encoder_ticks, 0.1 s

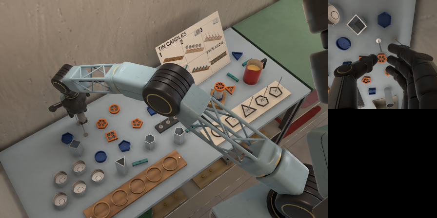R joints -35 59 -2 61 -3 54 33, 817 486 169, 12 0 -99, 99 4 12, 20, tips 0 -23 176, 30 20 178, 0 21 178, -30 21 178. Torso joints 620. Base. Camera -69 531 1349, 52 -27 -81, -46 -89 0
1653,2721,2029,2744,2011,2663,2426,20,0,-23,176,30,20,178,0,21,178,-30,21,178,620,0,0,2048

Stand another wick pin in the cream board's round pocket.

1651,2734,2029,2740,2012,2648,2429,20,0,-23,176,30,20,178,0,21,178,-30,21,178,620,0,0,2048
